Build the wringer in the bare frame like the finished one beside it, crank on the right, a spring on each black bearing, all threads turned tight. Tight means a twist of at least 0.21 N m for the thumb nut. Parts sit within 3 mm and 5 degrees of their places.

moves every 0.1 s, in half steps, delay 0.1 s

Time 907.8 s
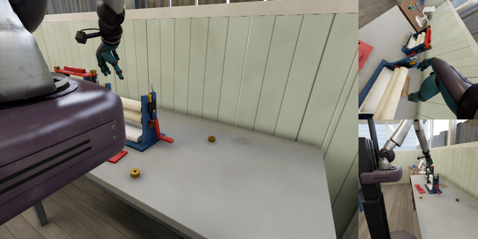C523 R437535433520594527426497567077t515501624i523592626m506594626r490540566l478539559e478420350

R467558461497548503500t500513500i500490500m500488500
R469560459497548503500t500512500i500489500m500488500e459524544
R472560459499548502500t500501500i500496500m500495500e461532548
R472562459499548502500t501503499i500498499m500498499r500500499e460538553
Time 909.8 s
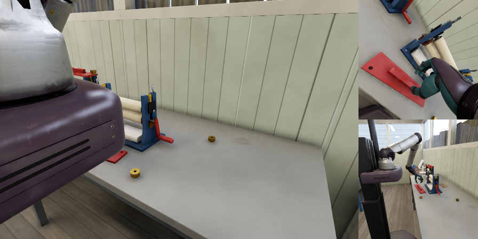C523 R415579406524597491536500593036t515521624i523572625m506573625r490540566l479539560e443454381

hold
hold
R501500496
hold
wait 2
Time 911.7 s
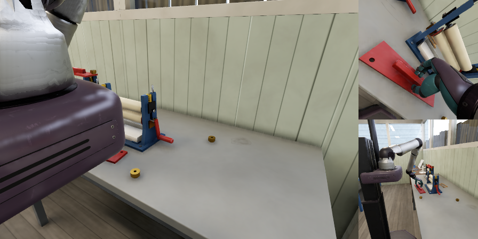C523 R418592404524597490538500592028t515525624i523568625m506569625r490540567l478539560e441465385

Ri500495500m500495500
Rt500504500i500495500m500495500
Ri500495500m500495500
Rt500504500i500501500m500500499
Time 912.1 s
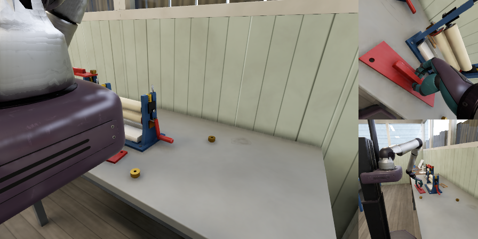C523 R418592404524597490538500592017t515531624i524562626m506562626r490540567l478539560e441465385

Rt500503499i500498499m500498499r500500499l500500499
R501500498t501511496i499494498m500494497r500500497l501500498
Rt502517494i499490497m500490496l501500497
Rt502519494i498490497m500490496r500500497
Rr500500497l501500497
Rr500500497
Ri499491497r500500497l500500498
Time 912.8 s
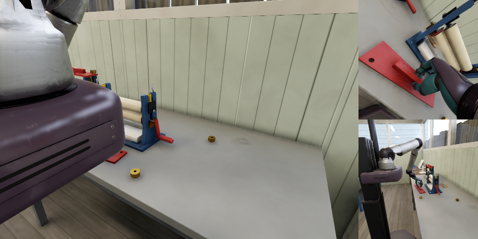C523 R418593404524597490538500592013t515533624i523561625m507561625r490540562l479539557e441465385

Rr500500497l500500498
hold
Rr500501497l500501498
R500494497
R500472497
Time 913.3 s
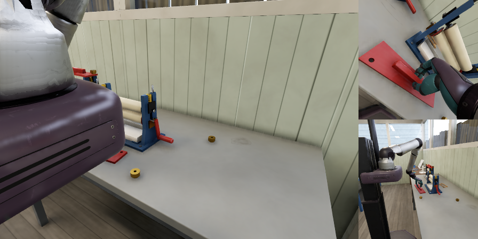C523 R418593404524597490538500592013t515533624i524561625m507561625r490540558l479540553e441465385

R501444498r499501499l500501499
R509412502
R518386507
R527370511500502500500m499491496r500502499l500501499
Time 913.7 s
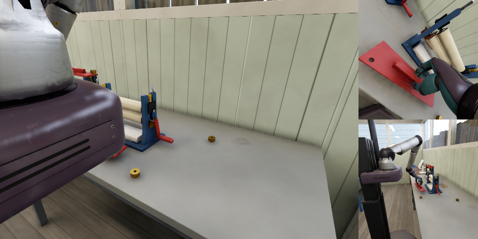C523 R418584404524597490538500592013t516533624i524561625m507561625r490541557l478541552e443459383

R535362518
R539358519500504500500
R542356521e564396428
R541358526500504500500
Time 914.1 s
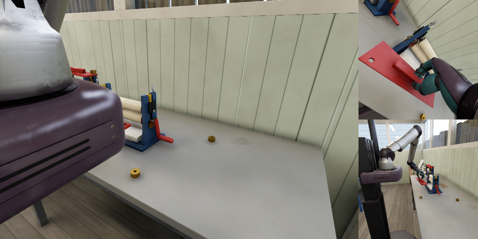C523 R423563407523597490539500592013t516533624i524561625m507561625r490543556l478542551e451441375

R543360532500506500500
R543366545500508500500
R545372559500512500500
R551390577500514500500
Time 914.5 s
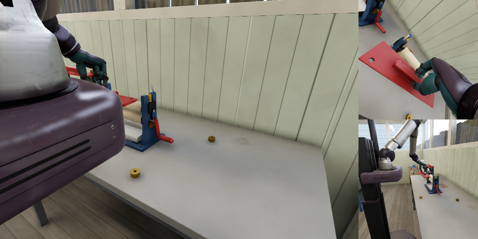C523 R430541413523597489543500591013t516533624i524561625m507561625r490543556l478542551e460427362

R558410591500514500500
R568442594501512498500
R569470587501510498500
R556498564
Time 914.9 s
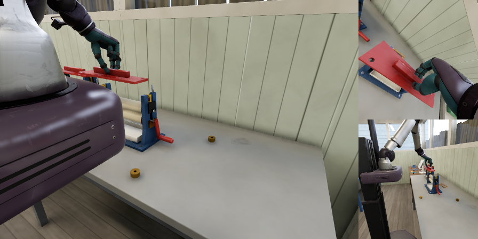C523 R439528427522597487549500587013t516533624i524561625m507561625r490543556l478542551e466423357

R537512540
R519518518
R509514508
R504512501
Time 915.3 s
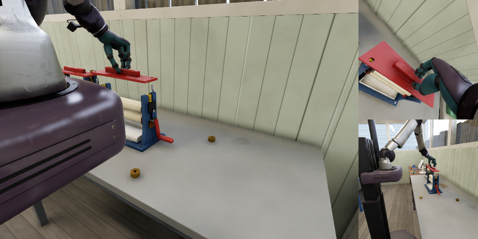C523 R446530435522597487551500586013t516533624i524561625m507561625r490543556l478542551e468426360

hold
hold
R500498497
hold
hold
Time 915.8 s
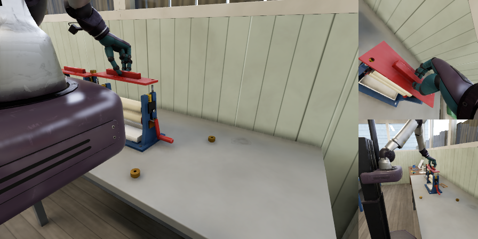C523 R446531435522597487551500586013t516533624i524561625m507561625r490543556l478542551e468427361

R500502497
R500506497
R500510497
R498510499
R498512499
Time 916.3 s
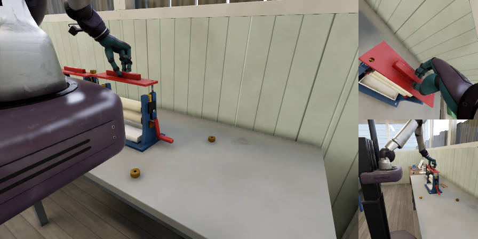C523 R446533435522597487551499586013t516533624i524561625m507561625r490543556l478542551e468428362

R500512497
R500512497
R500512497
R500508497
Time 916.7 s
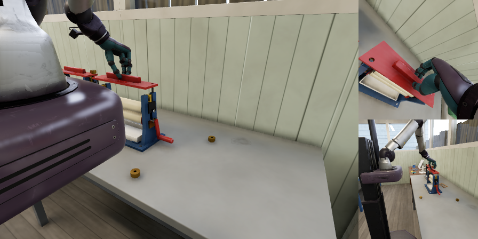C523 R446535435522597487551500586013t516533624i524561625m507561625r490543556l478542551e468429363

hold
hold
hold
R501506496
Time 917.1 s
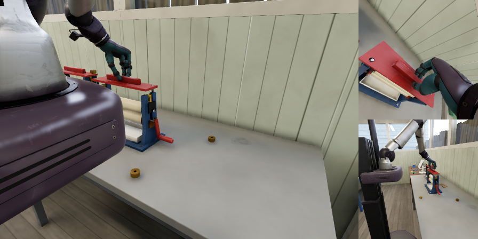C523 R445537435522597487551500586013t516533624i524561625m507561625r490543556l478542551e468430364

R501516496
R501524496
R500524497
R500516497
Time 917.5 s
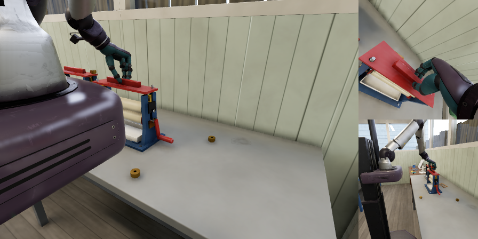C523 R445540435522597487551500586013t516533624i524561625m506561625r490543556l478542551e467431365

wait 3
Rt500510497i499495498m500496498
Rt501500500i500499500m500499500
Rt500498500i500502500m500502500
Rt500496500i500504500m500504500
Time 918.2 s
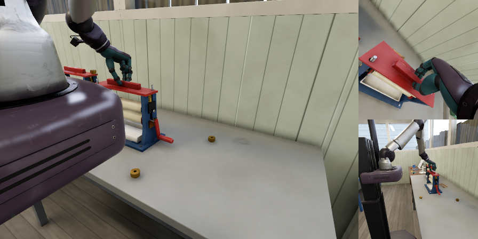C523 R445541435522597487551499586014t515532624i524561625m507561625r490543556l478542551e467432366

Rt500492500i500509500m500509500r500499502l500499501
Rr500497503l501497503
Rt500495500r500499505l500499504
Ri500501500r500499503l500499503
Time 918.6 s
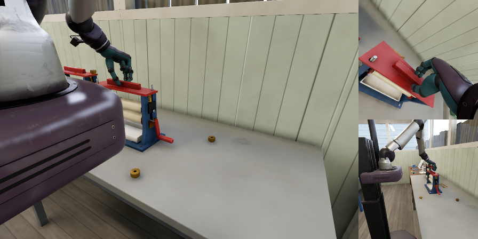C523 R445541435522597487551500586030t515525624i524569625m507569625r490542558l478540552e467432366

R503486497r500500502l500501504
R503466497r500500502l501499504
R503442497t500494500i500506500m500506500r500500502l501499504
R500422497r500500502
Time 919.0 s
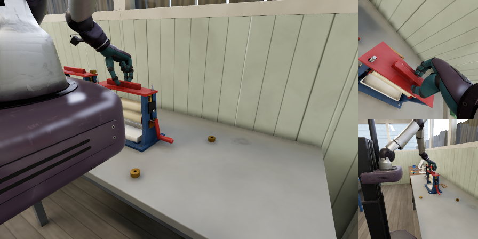C523 R445540435522597487551500586033t515523624i524571625m507571626r490541561l478540557e467431366

R500414497r500500502
R500418497r500500502
R500434497r500500502
R503450497
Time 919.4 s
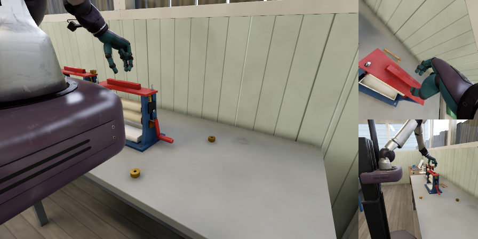C523 R445527435522597488551499586044t515517624i524576625m507577626r490541564l479539560e468425360

R501466498
R501476498
R503484497
R501488496
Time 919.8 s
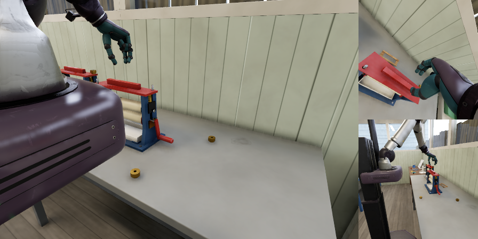C523 R445521435522597487551500586045t515517624i524576625m507577626r490541565l479539560e469423357

Rr500499501
hold
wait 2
R504502501
R512508507500500503500
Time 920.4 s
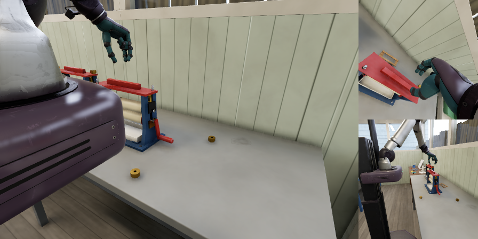C523 R445520435522597487551500586045t515517624i524576625m507577626r490540566l479539560e469422356

R525520517499498504500e507510511
R539534529501496506500e510514513
R555550540502494510500e513520519
R572564548504492511500e518526522
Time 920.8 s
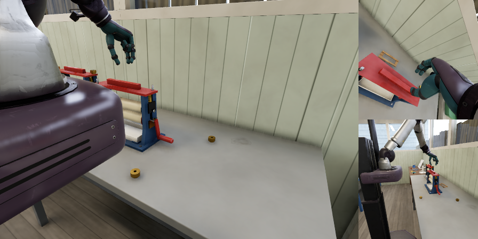C523 R448523438521597487550501586045t515517624i524576625m507577626r490540566l479539560e470424357

R588576553506488512500e523530526
R605584554506486512500e527536527
R621592551508482512500e530540530
R637598544508480512500e534546531
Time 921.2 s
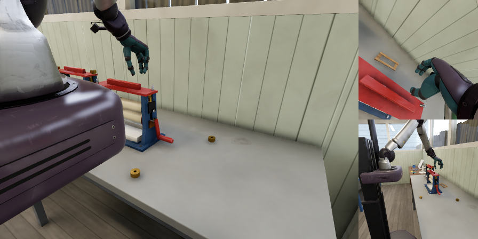C523 R461534446515598490545502589045t515517624i524576625m507577626r490540566l479539560e473428361

R646600533510476510500e537550530
R655602518509474508500e540554530
R660600503509472508500e541558528
R659598485508468506500e543560527
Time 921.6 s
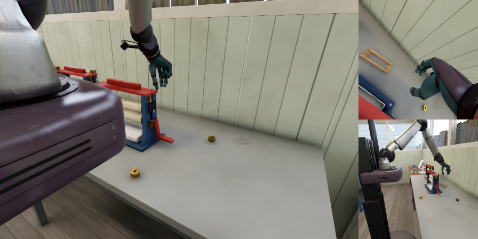C523 R483550453510599495534501594045t515517624i524577625m507577626r490540566l479539560e479436366

R654592468506466505500e542562524
R647586449505464504500e542562521
R636576437503464505500e539562519
R622568426501464506500e539560516
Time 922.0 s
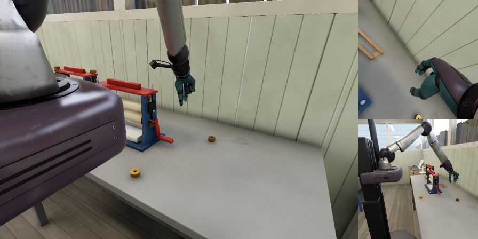C523 R505564451508600500519499598045t515517624i524577625m507577626r490540566l479539560e486445370

R605558421501466506500e537556512
R591550417499468507500e536554509
R574542418498470506500e531550507
R560534423498474506500e526544506
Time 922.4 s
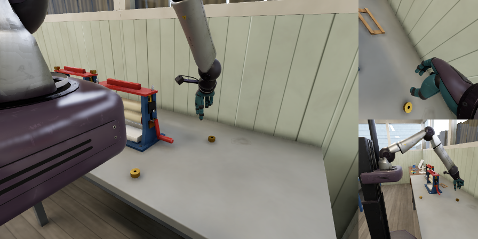C523 R526576438504600502497499600045t515517624i524577625m507577626r490540566l479539560e492454372

R545526431498478506500e519538505
R534518445498482506500e516530503
R523512459497486503500e512522502
R513506474e507514501
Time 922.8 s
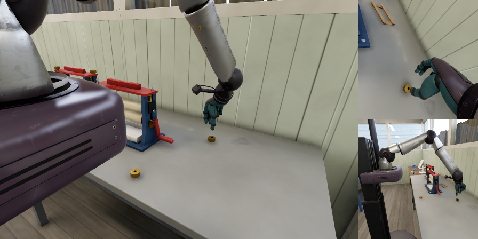C523 R534581427501600501484500599045t515517624i524577625m507577626r490540566l479539560e495460372

hold
hold
hold
hold
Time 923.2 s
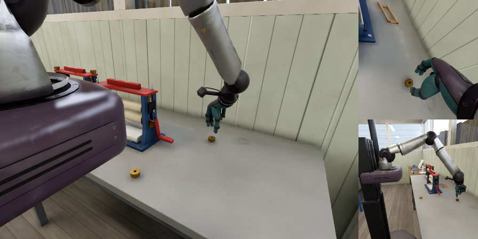C523 R536582424500600500481500598045t515517624i524577625m507577626r490540566l479539560e496462372

hold
hold
R498498499
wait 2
R498514499502502501500
R497532497502504501500t500505500i500495500m500495500
R497548497502506501500t500508499i500496499m499496499r500500499l500500499
R498554499t500504500i500496500m500496500l501500500
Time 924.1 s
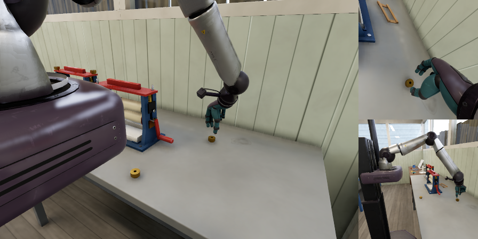C523 R535583424500600500481500598044t515517624i524576625m507577626r490540566l479539560e497463372

R498552499t500508499i499496500m500495499l500500499
R500546497500502500500t500498500i500501500m500500501l500500501
R498530499t500498500i500501500m500501500
Rr500500501
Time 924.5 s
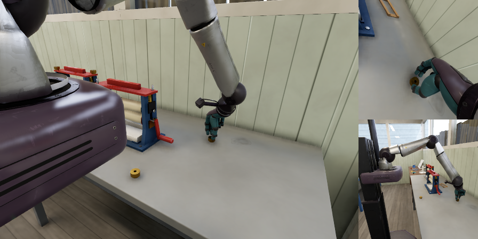C523 R535593424500600500483500599030t515525624i523571625m506570625r490540566l479539559e499469373

hold
hold
R500500497
Rt500504500i500495500m500495500
hold
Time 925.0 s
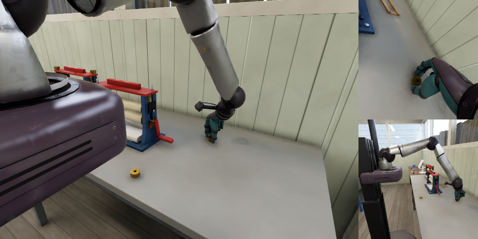C523 R535595424500600500484500599035t515522624i524572625m506572625r490540566l479539560e500471373

Ri500495500m500495500
Rt500503500i500495500m500495500
Rt500498500i500495500m500495500
Ri500495500m500501500
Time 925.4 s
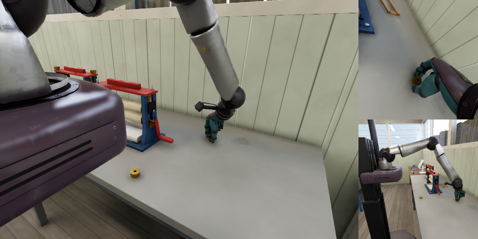C523 R535595424500600500484500599025t515525624i524565625m506566626r490540566l479539560e500471373

Ri500495500m500501500
Ri500499500m500499500
Rt501511498i499496498m500493498r500501498l500500498
Rt501518496i499493497m499490496r500500497l501500497
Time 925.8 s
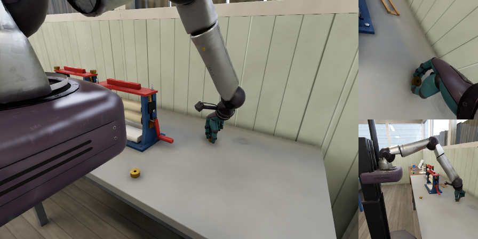C523 R535595424500600500484500599026t515523624i524561626m506565626r490540566l479539560e500471373

Rt501515497i499494498m499493497r500500497
Rt501516496i499493498m500492497r500500497l501501497
Rt501518495i498491497m500490496r500500497
Rt501519494r500500497l501500498
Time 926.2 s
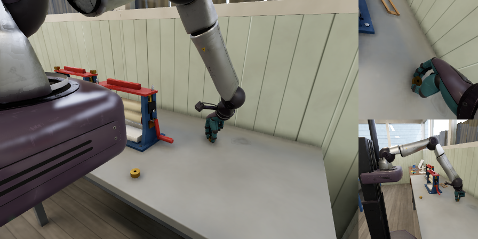C523 R535595424500600500484500599021t515526624i524560625m506563625r490540563l479539557e500471373

Rt502521494i498490497m499488496r500500497l500500498
Rl500500498
R501494498t502522493i499489496r500501497l500500498
R498474499t502523493m500488495l500501498
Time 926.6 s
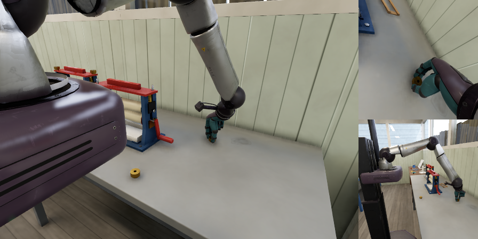C523 R535595424500600500484500599020t515526624i523560625m506563625r490540559l479540554e500471373

R496450499e482462501
R480422499t502524492r499501499l500501499e469436500
R463404498t502525492m499487494l500501499e457416496
R439396499t503528490i498488495m499486493r499501499e445402492
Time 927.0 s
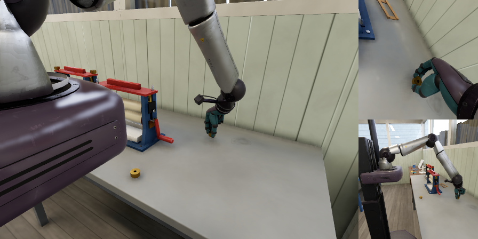C523 R534587424500600500484500599020t515526624i524559625m507563625r490541557l478541552e498466373

R422396498m499485493r500501499e436398487
R410396497i497488496r500502499e430398482
R406396496t503528490e426398474
R403396493e424400467
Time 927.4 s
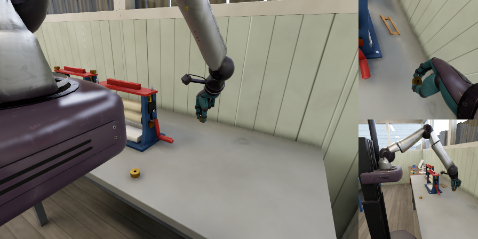C523 R522571425500600501484499599019t515527624i524559625m506563625r490543556l478541551e488449371

R402396490e423404458
R402398488e424408451
R403398486e424412444
R402398488e424418438
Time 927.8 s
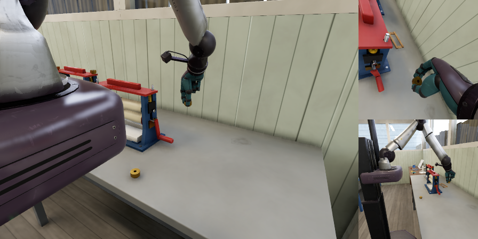C523 R506554424500600500484500599019t515527624i523559625m506563625r490543556l478542551e476433365

R401400489
R395404493
R394412497499500502500
R399432501
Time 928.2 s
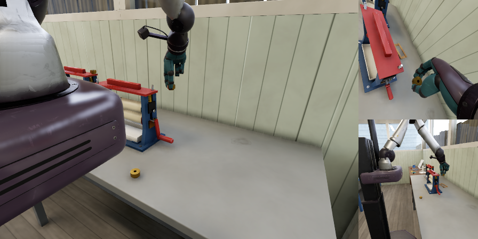C523 R490538423500600500484500599019t515527624i523559625m506563625r490543556l478542551e464420354

R410454507
R435484507
R461506504
R482516501
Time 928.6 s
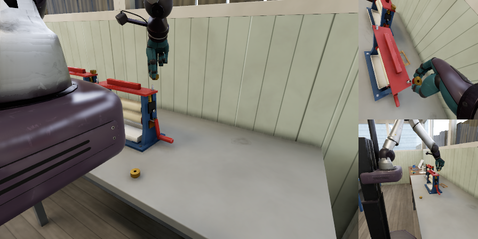C523 R476532424500600500484500599019t515527624i523559625m506563625r490543556l478542551e456414347

R491516498
R497510497
R500506497
hold
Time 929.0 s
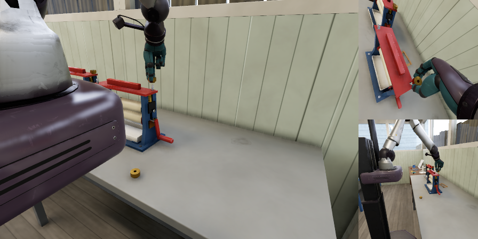C523 R474534424499600500484500599019t515527624i523559625m506563625r490543556l478542551e456415348

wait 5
R501498496
hold
hold
R501504496
R502512494
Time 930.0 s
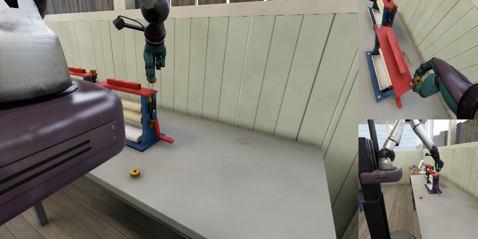C523 R475535424499600500484500599019t515527624i523559625m506563625r490543556l478541551e456415348

R502518494501500498500
R503520497
R501522498e501512518
R501526496
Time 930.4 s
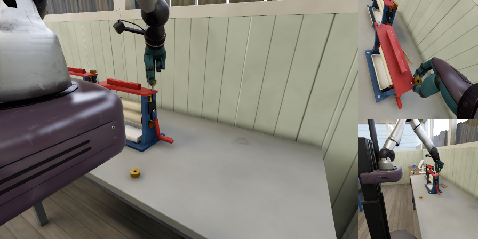C523 R475537424500600500484500599019t515527624i523559625m506563625r490543556l478541551e457416349

R501520496
hold
hold
hold
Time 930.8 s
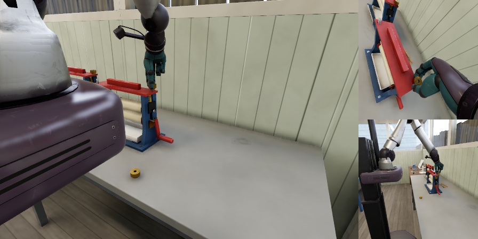C523 R475540424500600500484500599019t515527624i523560625m506563625r490543556l478542551e457418352

hold
R507500495500514500500
R509500495500530500500
R511500496500552500500
R509500495500570500500
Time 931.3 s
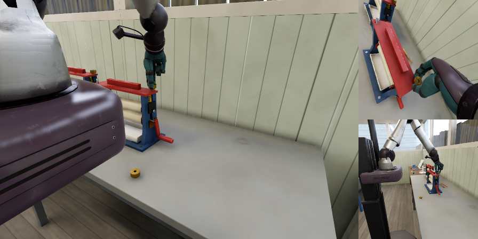C523 R475540424500600501489499599019t515527624i523560625m506563625r490543556l478542551e457417352

R509500495500582500500
R508502493500584500500t501521493i499490496m500489495
R508502493497564500500t500507499i500497499m500496499
Rt500499500i500501500m500501500
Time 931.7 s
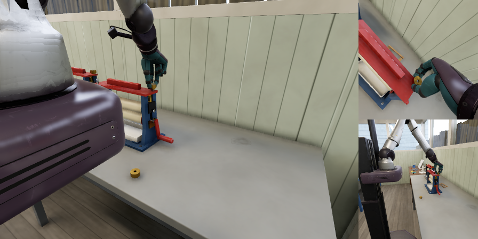C523 R475541424499600501528499596020t516527624i524560625m506563625r490543556l478542551e446417351

R508502493496516502500t500497500i499503500m499503500
R507506495493506502500t500495500i500504500m500504500
R504508498488502506500t499490500i500513500m500511500r500498503l500499501
R505506504481500508500t499493500i500514499m500508500r500499503l501498505
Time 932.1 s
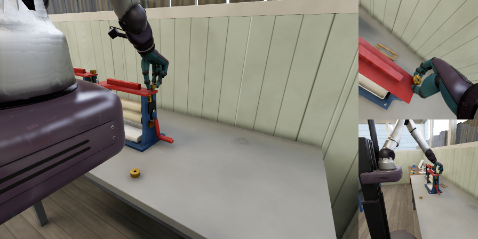C523 R476541424499600499543502590027t516524624i524564626m506566626r490543556l478542551e444418352

R505504507478500511500t499498500i499509499r500498506l500499504
R507504511474500513500i500501500r500499504l500499503
R504506511469500516500t500502500l500500502
R495506519472500516500r500500502
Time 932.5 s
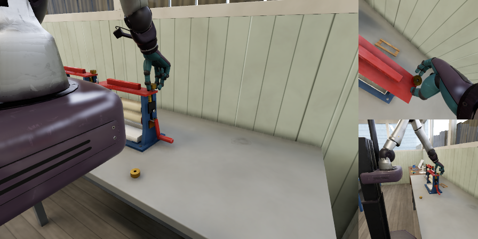C523 R477543424494599487544514589042t515518624i524576625m506574626r490541562l478540555e465418351

R486502530480500512500i500499500r500500502l501500502
R486500540r500500502
R495498545r500500502l500500502
R512498543499500502500t501506500r500500502l500500502
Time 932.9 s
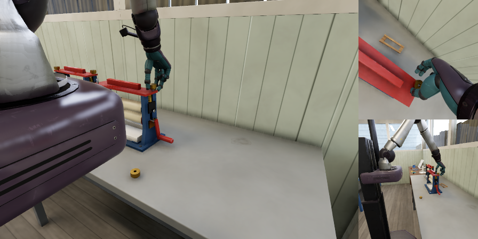C523 R476544427488596475542528586044t515516624i524575625m506574626r490541564l478539557e478423354

R531498535t500508500
R545498518t498509500r500499501
R550498499
R544500477t494504499e516494487
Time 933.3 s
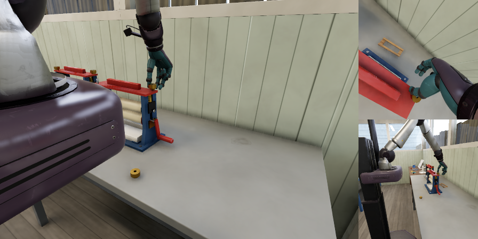C523 R477544434487596474542529586040t520520625i524575625m506574626r490541566l478539560e481427356

R533500460t493500499
R511500452t494497500
R491500451t496494500
R473500463t499495501
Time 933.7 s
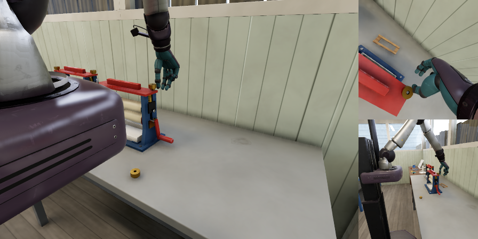C523 R483544430487596474542529586035t513525624i524575625m506574626r490540566l478539560e483425354

R459500477t501493501
R456500498t503495501
R458498517t505497500
R471498533t507499500
